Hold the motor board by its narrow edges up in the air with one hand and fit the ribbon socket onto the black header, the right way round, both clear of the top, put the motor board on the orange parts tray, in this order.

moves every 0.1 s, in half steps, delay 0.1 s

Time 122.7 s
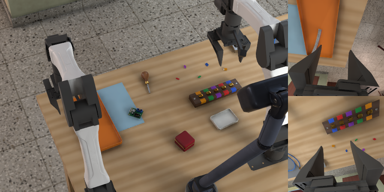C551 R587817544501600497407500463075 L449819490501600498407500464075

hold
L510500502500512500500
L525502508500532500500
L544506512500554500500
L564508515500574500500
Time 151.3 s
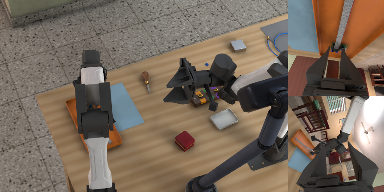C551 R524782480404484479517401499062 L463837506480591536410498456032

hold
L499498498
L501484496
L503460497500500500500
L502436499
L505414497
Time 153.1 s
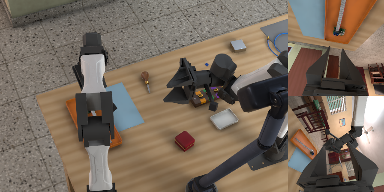C551 R524782480404484479517401499062 L465814503480591536410498456032

hold
hold
hold
hold
hold
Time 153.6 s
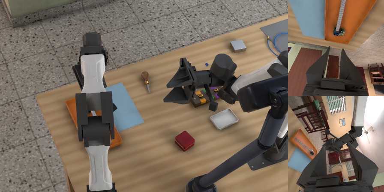C551 R524782480404484479517401499062 L465814503480591536410498456032

done
